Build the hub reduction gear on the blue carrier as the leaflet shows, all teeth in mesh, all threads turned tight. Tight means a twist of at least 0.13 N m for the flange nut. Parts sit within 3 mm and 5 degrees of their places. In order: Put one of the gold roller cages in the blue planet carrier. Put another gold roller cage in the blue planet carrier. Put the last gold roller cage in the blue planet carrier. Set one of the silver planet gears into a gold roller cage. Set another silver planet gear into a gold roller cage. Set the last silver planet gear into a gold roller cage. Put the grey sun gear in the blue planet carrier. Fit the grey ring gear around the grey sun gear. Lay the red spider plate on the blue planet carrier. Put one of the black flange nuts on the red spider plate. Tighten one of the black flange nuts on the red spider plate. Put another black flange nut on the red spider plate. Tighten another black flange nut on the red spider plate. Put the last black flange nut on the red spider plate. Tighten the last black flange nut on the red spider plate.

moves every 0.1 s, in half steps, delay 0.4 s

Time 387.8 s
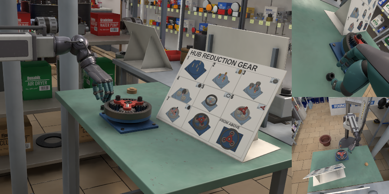C518 R462612586500600500588500452032t515524622i521571623m504571623r487572619l472573608e413560585

R499510498t500501500i500499500m500497499r500498500
R499520498t500504500i500496500m500494499r500495500l500497500
R501520498m500494500r500495500
R501516498t500504500i500496500m500496500r500495500l500497500
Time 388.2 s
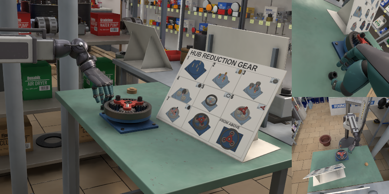C518 R462614586500600501588500453032t515524622i521571623m504571623r487572619l472573608e413563584

R501510498t500504500i500496500m500496500r500495500l500496500
R502506499i500496500m500495500r500495500l500495500
Rt500504500i500496500r500495500
Rt500504500i500496499m500495500r500495500l500495500
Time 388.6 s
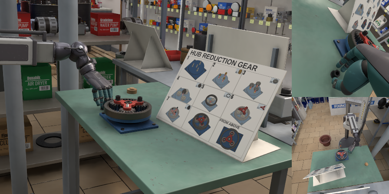C518 R461618586500600501588500453024t515528622i521568623m504565623r488567619l472571608e413565584

Rt500504500i500496499m500495500r500495500l500495500
Rt500499500i500499500m500495500r500495500l500494500
Rt500501500i500502501m500500499r500498500l500495500
Rt501508497i499499500m500500499
